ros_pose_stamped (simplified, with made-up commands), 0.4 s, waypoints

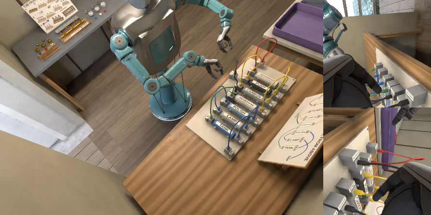R 514 81 167, 76 -14 -64, 19 98 1, 18, tips 15 24 124, 15 70 126, 7 43 74. L 439 283 168, 76 -13 -63, 17 99 0, 17, tips 15 -24 124, 15 -70 126, 6 -44 74. Base. Camera 903 -546 1147, -45 21 -87, 70 69 -20
right_pose: {position: {x: 0.5138, y: 0.0805, z: 0.1670}, orientation: {x: 0.091, y: 0.901, z: -0.036, w: 0.423}}
right_gripper: {position: 0.0177}
right_thumb: {thumb_x: 0.0148, thumb_y: 0.0237, thumb_z: 0.1244}
right_index: {index_x: 0.0152, index_y: 0.0696, index_z: 0.1256}
right_middle: {middle_x: 0.0066, middle_y: 0.0433, middle_z: 0.0742}
left_pose: {position: {x: 0.4389, y: 0.2826, z: 0.1679}, orientation: {x: 0.075, y: 0.900, z: -0.038, w: 0.427}}
left_gripper: {position: 0.0175}
left_thumb: {thumb_x: 0.0149, thumb_y: -0.0242, thumb_z: 0.1241}
left_index: {index_x: 0.0153, index_y: -0.0698, index_z: 0.1255}
left_middle: {middle_x: 0.0065, middle_y: -0.0436, middle_z: 0.0738}
base: {forward: 0.0000, left: 0.0000, turn_left: 0.000}

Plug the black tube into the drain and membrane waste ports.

right_pose: {position: {x: 0.5117, y: 0.0805, z: 0.1682}, orientation: {x: 0.092, y: 0.900, z: -0.035, w: 0.424}}
right_gripper: {position: 0.0179}
right_thumb: {thumb_x: 0.0145, thumb_y: 0.0238, thumb_z: 0.1244}
right_index: {index_x: 0.0150, index_y: 0.0697, index_z: 0.1247}
right_middle: {middle_x: 0.0065, middle_y: 0.0434, middle_z: 0.0744}
left_pose: {position: {x: 0.4368, y: 0.2823, z: 0.1688}, orientation: {x: 0.075, y: 0.900, z: -0.038, w: 0.428}}
left_gripper: {position: 0.0178}
left_thumb: {thumb_x: 0.0151, thumb_y: -0.0237, thumb_z: 0.1239}
left_index: {index_x: 0.0152, index_y: -0.0695, index_z: 0.1255}
left_middle: {middle_x: 0.0064, middle_y: -0.0433, middle_z: 0.0733}
base: {forward: -0.1005, left: -0.0028, turn_left: 0.000}
